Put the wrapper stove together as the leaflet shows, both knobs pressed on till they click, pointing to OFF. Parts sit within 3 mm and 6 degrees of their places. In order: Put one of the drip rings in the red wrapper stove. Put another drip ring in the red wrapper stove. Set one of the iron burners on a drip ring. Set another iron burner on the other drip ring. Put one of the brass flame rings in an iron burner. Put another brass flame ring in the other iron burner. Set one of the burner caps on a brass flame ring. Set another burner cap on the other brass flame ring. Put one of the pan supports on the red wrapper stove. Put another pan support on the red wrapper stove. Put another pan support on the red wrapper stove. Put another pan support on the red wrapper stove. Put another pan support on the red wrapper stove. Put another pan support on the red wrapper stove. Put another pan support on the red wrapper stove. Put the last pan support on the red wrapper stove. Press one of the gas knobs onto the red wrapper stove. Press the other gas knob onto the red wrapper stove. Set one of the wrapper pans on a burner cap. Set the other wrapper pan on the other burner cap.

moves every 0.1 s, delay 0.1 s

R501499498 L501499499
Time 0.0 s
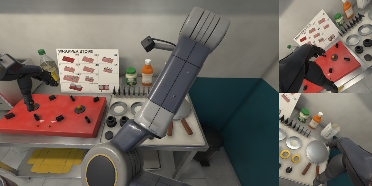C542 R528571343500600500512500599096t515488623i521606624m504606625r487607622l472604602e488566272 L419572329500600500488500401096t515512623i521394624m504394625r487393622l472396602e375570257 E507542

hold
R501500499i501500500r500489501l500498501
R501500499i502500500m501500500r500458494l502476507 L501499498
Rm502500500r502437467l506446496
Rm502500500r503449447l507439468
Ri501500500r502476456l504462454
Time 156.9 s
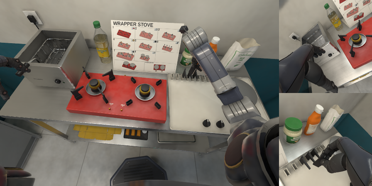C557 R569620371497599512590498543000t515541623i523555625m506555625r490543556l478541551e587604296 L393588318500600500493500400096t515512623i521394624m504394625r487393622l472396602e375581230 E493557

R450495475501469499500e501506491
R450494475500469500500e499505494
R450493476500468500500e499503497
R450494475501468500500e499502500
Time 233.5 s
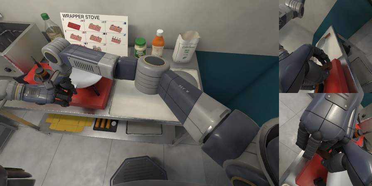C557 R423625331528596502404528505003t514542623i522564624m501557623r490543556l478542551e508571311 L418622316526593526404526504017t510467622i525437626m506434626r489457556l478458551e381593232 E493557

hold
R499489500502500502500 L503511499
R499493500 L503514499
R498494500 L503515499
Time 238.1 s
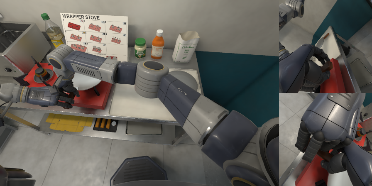C557 R422632331527596502404527505010t514538623i522566625m500560623r490543556l478542551e508575311 L418627316528593525404528506024t510471623i525433626m505431626r489457556l478458551e382596233 E493557

R500500500t501483501i501509501m503511502r500499505l501498505 Lt504508501i499496500m501498499l500501504
R498497500i501502500m504506501r500499503 Lt503503501r500501506l501501503
R497494500i501497500m504502501r500500506l500500502 L501498499m500501499l500499504
R498490499m503501500l500500503 L501495499r500501505l501501504
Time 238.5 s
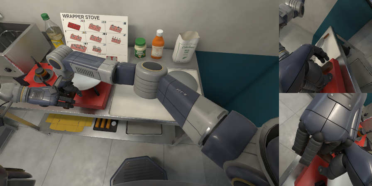C557 R421632332528596502404528505040t515520624i523577626m503573625r490541560l479539555e507574310 L418627316529592525404528506038t514480624i524428626m506427625r490459561l478460555e382596233 E493557

R500487499m502501500r500500504 L502491499t501499500l501501504
R501483499l500500503e497487502 L502486499
R502481499r500500501e498487502 L501481499
R502479499 L501479499
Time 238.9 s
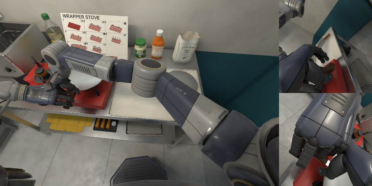C557 R421628332528596503404528505040t515519624i524574625m506574625r490541565l479539558e506571310 L419624316529592525404528506037t514479624i524427626m506427625r490460566l479461559e382594234 E493557

R502479499 L501479499
R502483499 L501483499
R501488499 L502488499
R502494499 L502493499
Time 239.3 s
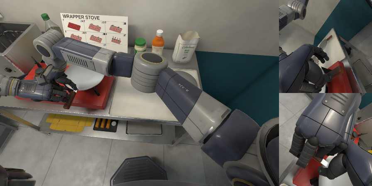C557 R420618332528596503404527505040t515519624i524574625m506574625r490540566l478539559e506567311 L418615316528593525404528506037t515479624i524427626m506427625r490460566l479461559e380591235 E493557

R502497499
hold
hold
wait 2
R503499498 L502500499
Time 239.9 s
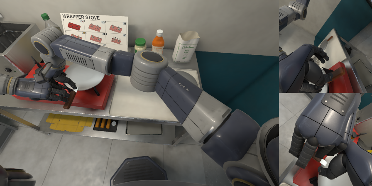C557 R421617332528596503404528505040t515519624i524574625m506574625r490540566l478539559e506566311 L418614316529592525404528506037t515479624i524427626m506427625r490460566l479461559e380591235 E493557

R504499498 L503500499
hold
hold
L502499498
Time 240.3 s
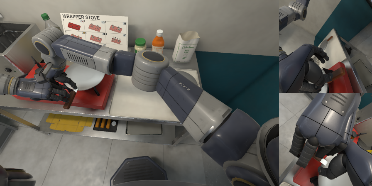C557 R421617332528596503404528506040t515519624i524574625m506574625r490540566l478539559e507567311 L419614316529592525404528506037t515479624i524427626m506427625r490460566l479461559e380591235 E493557

hold
R505500499t500502500m500499500 L505499499t500498500i500502500m500501500e498497502
R515500500t501515497i499493499m500493498r500500499l501500499 L514500500500501501500t502483497i499509498m500508498r500500499l500500499e498497504
R528502502500502501500t500503500i500499500m500499500r499500500l501500501 L527501501500502502500t500499500i500501500m500501500r501500500l500500501e500501508
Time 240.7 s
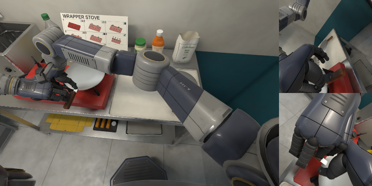C557 R422617332528596503404528505040t515519624i524574625m506574625r490540566l478539559e508567312 L420614316529592525404528506036t515479624i524428626m506427625r490460566l479461559e380591235 E493557

R542505503500503503500t501517496i499491498m500492498r500500498l500500499 L541504503500502503500t502481495i499510498m500510497r500500499l500500499e502504512
R552508503500503503500t500494502i500502501m500502502r500500501l500500501 L550508503499503503500t499506501i500498501m500499501r500500501l500500501e503505517
R556512502499503503500m500502501 L555511503500503503500e504505522
R557514502499503503500 L556513503500503503500i501495501
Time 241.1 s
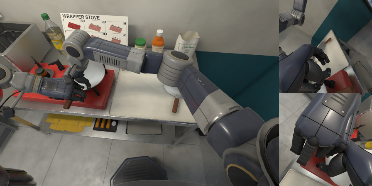C557 R441620334524597502403524510025t516529623i523569625m506569625r490540565l479539559e527574320 L438617317525594523403524510019t516468622i523434625m506434624r490460566l478461559e380592239 E493557

R557515502500503503500e560521501 L555514503500503503500t500505501
R556515502500503503500e559519495 L555515503501503503500
R556515502499503503500e557521488 L556514503501503503500
R558515503500503503500e556521482 L556514503500504504500
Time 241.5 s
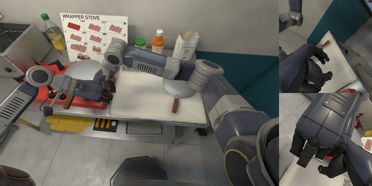C557 R466627335519598500403518514035t515522625i523572626m506572625r490540566l479539560e554584321 L463624319522595522403519514030t515476624i524431625m506431625r490460566l478461560e383594252 E493557

R558515503500503503500e554520476 L556514503500504504500
R557515503500503503500e551519471 L556514504501503503500
R557515503500504503500e547517466 L556515504501503503500
R557515503500504503500e543516462 L555515503501503503500
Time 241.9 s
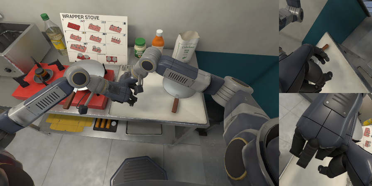C557 R490634337513599500403513519035t515522625i523572626m506572625r490540566l479539560e578593310 L487630321517596520403513520030t515476624i524431625m506431625r490460566l478461560e390594272 E493557

R557515503500503503500e538514459 L555515503501503503500
R557515503500503503500e533512457 L555515504500503503500
R557515503500503503500e528509457 L555514504501503503500
R556515503500503503500 L555514504501503503500
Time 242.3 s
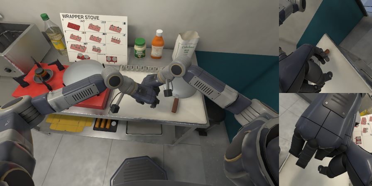C557 R515641339507600500403507524035t515522625i523572626m506572625r490540566l479539560e596600291 L512637323513597520403508525030t515476624i524431625m506431625r490460566l478461560e407594290 E493557

R556515503500504503500 L555514505501503503500
R555515503500504502500 L553515505501503503500e554494521
R550515502500503502500 L548515504501503503500e552494515
R542514502500502502500 L540514503501502502500e545497508
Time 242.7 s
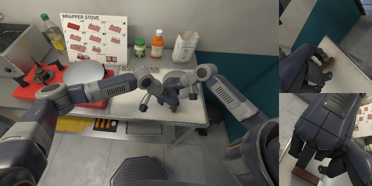C557 R540648340503600500405503530035t515522625i523572626m506572625r490540566l479539560e604604272 L535644325509598520405502530030t515476624i524431625m506431625r490460566l478461560e430592302 E493557

R529512501500501501500 L528512503501502501500e533499503
R516509500500501500500 L516508502
R506504499 L506503501
R500500499
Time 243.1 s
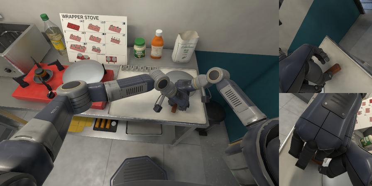C557 R551653341500600500405500532035t515522625i523572626m506572625r490540566l479539560e605605265 L547649326507598520405500532030t515476624i524431625m506431625r490460566l478461560e445591305 E493557

Ll501500500
Rt500499500
hold
hold
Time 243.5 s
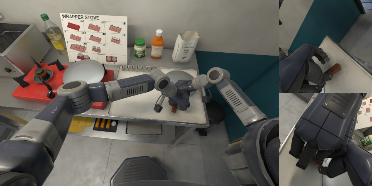C557 R552653341501600500405501532035t515522625i523572626m506572625r490540566l479539560e605605265 L547649326507598520405501532030t515476624i524431625m506431625r490460566l479461560e446592305 E493557

R498499499 L498499499
R497499499t499499499 L497499499
hold
Rt500500499
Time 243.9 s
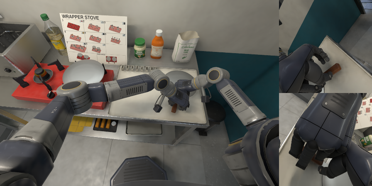C557 R551653341501600500405501532036t515521624i523572626m506572625r490540566l479539560e605605265 L547649326508598520405501532030t515476624i524431625m506431625r490460566l479461560e445592304 E493557

Rt500501500
R499500499
R498504499t500500501 L498504499
R498509498500501501500 L497509499500501500500
R498512498 L498512499
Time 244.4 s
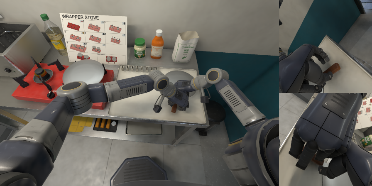C557 R551655341500600500405501532036t515521624i523572626m506572625r490540566l479539560e605605265 L546651326507598520405500532030t515476624i524431625m506431625r490460566l479461560e445592304 E493557

R499513499 L499513498
R499512499 L499513498
R499511499t500504500i500497500m500497500 L499511498t500498500i500502500m500502500
R499507498t500506500i500494500m500495500 L499507499t500496500i500505500m500505500
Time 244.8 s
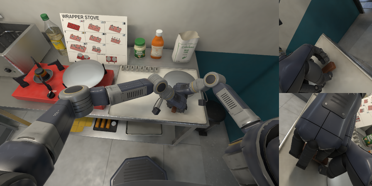C557 R551660341500600500405500533036t515521625i523572626m506572625r490540566l479539560e603608264 L546656326508598520406501533030t515476624i524431625m506431625r490460566l479461560e446595303 E493557

R500502498t500506500 Lt500496500
R501500498t500506500i500494500m500495500 Lt500496500i500505500m500505500
Rt501507500i500494500m500495500 L498499499t500496500i500505500m500505500
R501501499t501506500i500494500m500495500 L498499500t500501500i500501500m500501500
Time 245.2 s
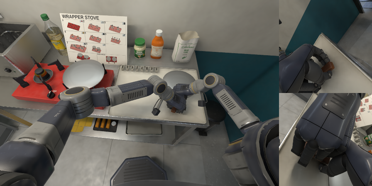C557 R551661341500600500405500533025t514526625i523566626m506566625r490540566l479539560e602608264 L546658326508598520406501533022t515473624i524436626m506436626r490460566l479461560e446596302 E493557

R501501498t500507499i500499499m500500499e502498500 L497498500t501485495i498508497m500507496r500500499l500500499
R502501498t500505499m500500499 Lt504466485i497517493m499517491r500500497l500500497
R503501498t502517494i499488496m500491496r500500499l500500499 L498497500t507453473i496527488m499525486l501500497
Rt504534485i497477492m499480492r500500497l500500497 Lr500500497
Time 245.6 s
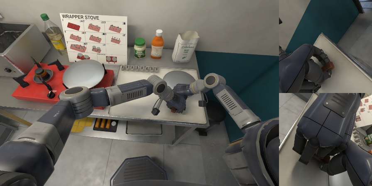C557 R551661341500600500405500532021t515531625i524567626m506567625r490540566l479539560e603608264 L546658326508598520406501533018t515469623i523436625m506436625r490460564l479461558e446596302 E493557

Rt507547472i495468487m499472486l501500497 L498495500t507455474i497528488m500526486r500500497l501499497
Ri495470487r500500497
Ri495472487m500480489r500500497l501501498 Lm502526486r500500497
R500497499t507538476i495473487m500486492l500500498 L499503498i496526488r500500497l500500498
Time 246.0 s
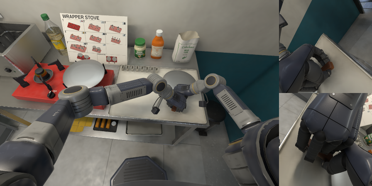C557 R552662341500600499406500533002t515540621i524560624m505555622r490540563l479539557e603608263 L546655327508598520406501533017t514469623i524437625m504437625r490460561l479460555e446595303 E493557

R501494499i495474488r500500497l500500498 L500501498
R501490499m500487493r500500497l500500498 L500497497t507454473r500499497l500500498
R500485499 L499493498e499494503
R498480498r500501497l500501498 L497490499
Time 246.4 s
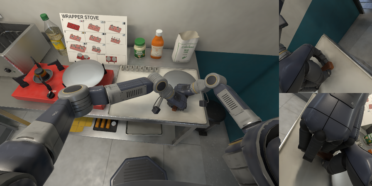C557 R552661340500600499406500533000t515541621i524559624m507554621r491540559l479540554e603607263 L546653326508598520406501533017t514469623i518437625m505437625r490459558l479460553e445595303 E493557

R497477498 L496489499i502527488r500499499l500499499
R498477498t507538474i495476489m496486491l500501498 L496492498
R498471499r499501499 L496496499
R499473500 L497501498t506455474r499499499l500499499
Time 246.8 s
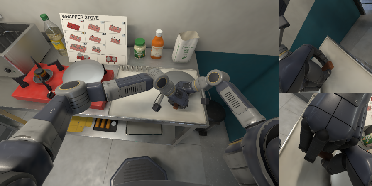C558 R552655340501600499406501533000t516541621i524559624m509555622r491541557l479541552e605606263 L546647326509598520406502533017t515468623i519436625m505437625r490458557l478459552e444591304 E493557

R499479499 L496506498t507455473m499524487
R498485498t507538475r500501499l500501499
hold
hold
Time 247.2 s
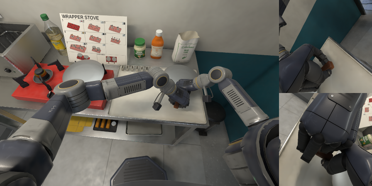C557 R552651340501600499406501533001t515541621i524559624m508554621r490542556l478542551e605604264 L546645326509597520406502533017t516469623i520437625m508437625r490458556l478458551e444590305 E493557

hold
R495486499 L492508498
R489483499 L487505498
R482478499501499501500e502496510 L480502498500499501500
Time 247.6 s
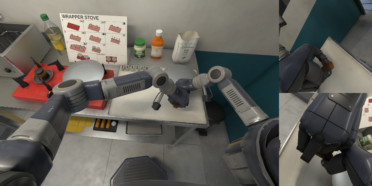C558 R551650340501600499406501533001t515541621i524559624m508554621r490542556l478542551e605604264 L545644326509597521406501533017t516469623i520437625m508437625r490458556l478458551e443590305 E493557

R475475499e501495514 L473499499
R467473500501498501500e499494519 L465497499499499502500
R461473500e496494524 L460496500499498502500
R458473500500498501500e495493528 L456496500
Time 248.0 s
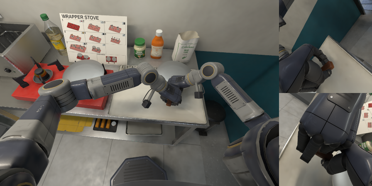C558 R541645341501600500405501531001t515541621i524559624m508554621r490542556l478542550e605603270 L535639327508597521405501531017t516469623i520437625m508437624r490458556l478458551e433589304 E493557

R456472501500498501500e492492531 L454495500500499501500e463501490
R455472501501498501500e489492533 L453495500500498501500e463499487
R455472500501497502500e487490533 L454495500499498502500e466500486
R456472500e485489534 L454494500499498502500e468500483
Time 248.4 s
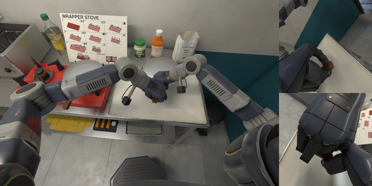C558 R521637342502600499404502528001t515541621i524560624m508554621r490542556l478542550e601601283 L515631327508597522404502528017t516469623i520437625m508437624r490458556l478458551e417588299 E493557

R456471501501498501500e481488535 L454494500499498502500e468499481
R455471501501498501500e478487535 L454494501499498502500e470499480
R455472501501498502500e476486534 L454494501499498501500e472499478
R455472501501498502500e474485532 L454494501499498501500e473499477
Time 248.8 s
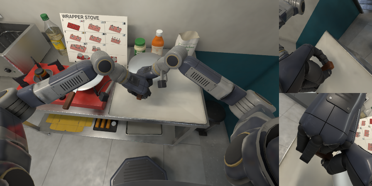C558 R502630342502600500403502526001t515541621i524560624m508554621r490542556l478542550e592597298 L497624328507597522403502525017t516469623i520437625m508437624r490458556l478458551e403586292 E493557

R456471501501498502500e471484531 L454494501e476498477
R456470502501497502500e469483528 L454494501499498502500e478498477
R456471502e467482526 L455494501e480498477
R455473501501498502500e466482523 L455495501499498501500e482498477
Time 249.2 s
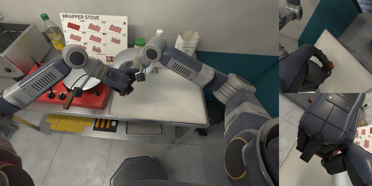C558 R485624343502600499403502523001t515541621i524560624m508554621r490542556l478542550e579591311 L480618328507597522403502523017t515469623i520437625m508437624r490458556l478458551e392584281 E493557

R455474502501498502500e464482520 L454496501499498501500e483499476
R454476502501497502500e462483517 L453499501500498502500e486499476
R454478502e461484513 L454501501500498502500e488500477
R456480502501498502500e462485510 L456503501499498501500e490501479
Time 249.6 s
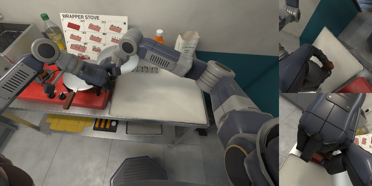C558 R463618344503600499402503520001t515541621i524560624m508554621r490542556l478542550e562584319 L458612329506597522402502520017t515469623i520437625m508437624r490458556l478458551e384582271 E493557

R460481502501498502500e464486507 L459504501499498501500e492501482
R466484502502498502500e470488504 L465507501499498502500e495501486
R473486502502498503500e476491501 L472510501e497502489
R482487501e483494500 L481510500499499501500
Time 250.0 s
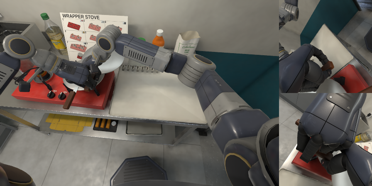C558 R446617344503600499402503517001t515541621i524560624m508554621r490542556l478542550e546579322 L443611330506597522402502517017t516468623i520437625m508437624r490458556l478458551e380581262 E493557

R489487501e490495500 L488510500
R495486501e494494501 L494510500
Re499495501
Re501496501 L499509499
